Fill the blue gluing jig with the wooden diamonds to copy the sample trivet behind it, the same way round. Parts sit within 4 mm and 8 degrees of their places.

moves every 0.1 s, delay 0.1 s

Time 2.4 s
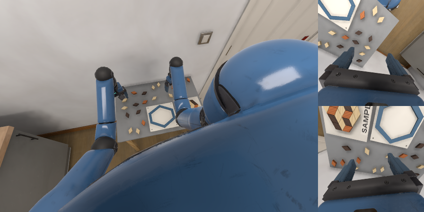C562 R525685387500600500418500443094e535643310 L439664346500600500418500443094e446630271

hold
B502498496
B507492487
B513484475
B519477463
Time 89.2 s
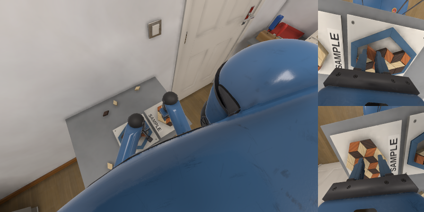C562 R515687329500600500416500446040e547647258 L475693302500600500416500446026e454649226

hold
hold
L500500499
hold
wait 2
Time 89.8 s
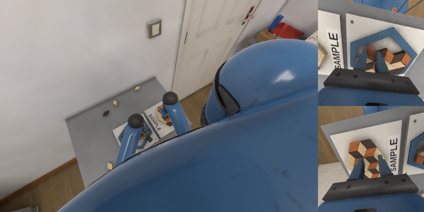C562 R515687329500600500416500446040e547647258 L475693302500600500416500446026e454649226

L500500500500499500514
hold
L500500500500500500500
hold
hold
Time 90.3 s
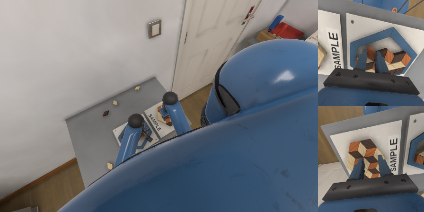C562 R515687329500600500416500446040e547647258 L475693302500600500416500446039e454649226

hold
R496502505500503500500 L500496500500502500500
R490507513500508500500 L499489501500505500500
R482507522500512500500 L491487506500507500500
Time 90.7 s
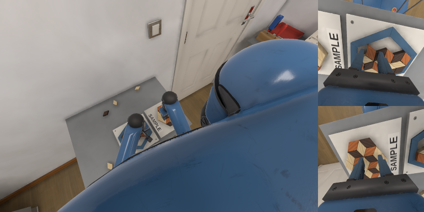C562 R513688331500600500413500451040e546648262 L474691302500600500414500449040e454649227

R475503530500513500500 L478492513500509500500
R471501535500513500500 L467497519500510500500
R470500536500513501500 L461500522500511500500
R470499535501513501500 L459500522500511500500
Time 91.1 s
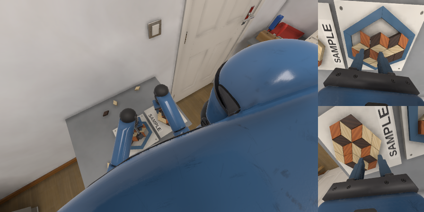C562 R499689347500600499404500472040e538650278 L459689311501600500406501465040e453648232

R471499535501513500500 L459499523500510500500
R471499535500512500500 L460499523500510501500
R471499535500512501500 L459500523500511501500
R471499536500513501500 L459500523500511500500
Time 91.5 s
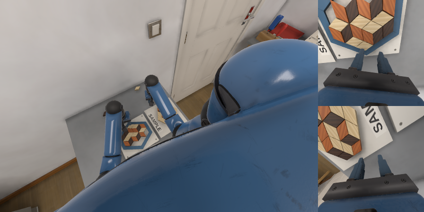C562 R488689361500600499401500489040e528647295 L443689320501600500402500478040e449645242

R471500535500513500500 L459500523500510500500
R470499535501513500500 L459499522501510501500
R470499535501513500500 L460499522501511501500
R471499535501513500500 L460499523500511501500
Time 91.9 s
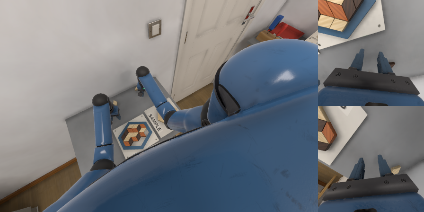C562 R475689377501600499400501509040e517640310 L425689329501600500400501495040e442641252

R471499535501512501500 L459499523500511500500
R474501531501512501500 L463501521501510500500
R480504524500513500500 L470504517501510501500
R488504514500510500500 L481504511500508501500
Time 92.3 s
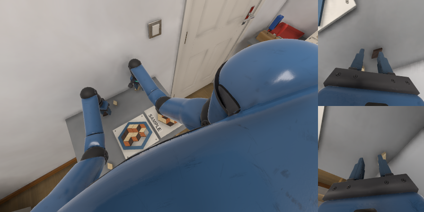C562 R463690391501600499405501530040e508629324 L408690339501600500401501512040e435634263

R495501505 L492501504
R500499500501501501500
hold
R501500500
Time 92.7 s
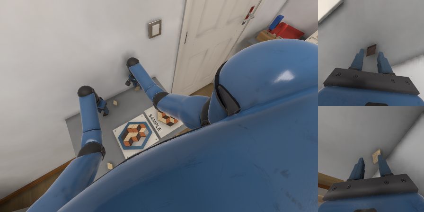C562 R462690392500600500405500532040e506628325 L407690340500600500401500514040e433633265

hold
R500501501500500500528
R499503502 L500503501500499500500
R498505503 L499506502500497500500
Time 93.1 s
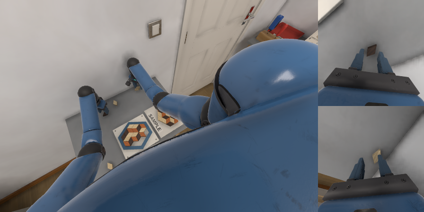C562 R462692392500600500405500532040e506628326 L407692340500600500401500513040e433632264

R499506502 L499506501
R500506501 L500506500
R500506500 L501506500
R500505500 L500506500
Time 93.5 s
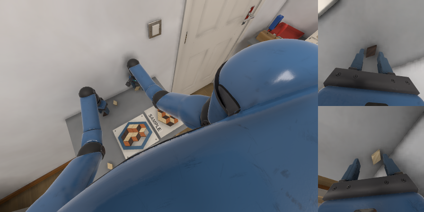C562 R462694393500600500405500532068e506627327 L407694340500600500401500511040e433632265

R500505500 L500505499
R500505500 L500504500
R500504499 L500504500
R500504499 L500504500
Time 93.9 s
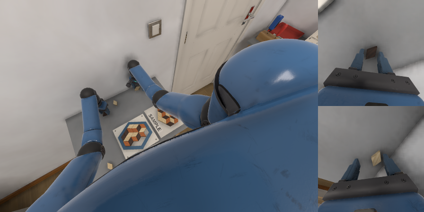C562 R462696393500600500405500532068e505627327 L406696340500600500401500511040e433632265

R500503500 L500503499
R500501500 L500502500
hold
hold
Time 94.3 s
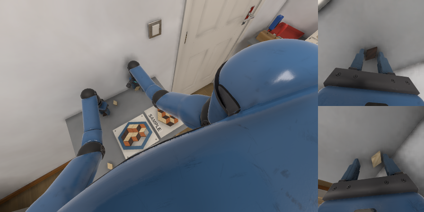C562 R462697393500600500405500532068e505626327 L406697340500600500401500511040e433632265

R500500500
hold
L501499499500500500483
hold
L500500500
hold
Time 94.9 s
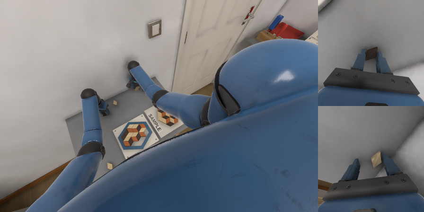C562 R462697393500600500405500532068e505626327 L407697340500600500401500511026e433632265

L500498500
L501486499501497500500
L505474497501494500496
L517476492500492500500
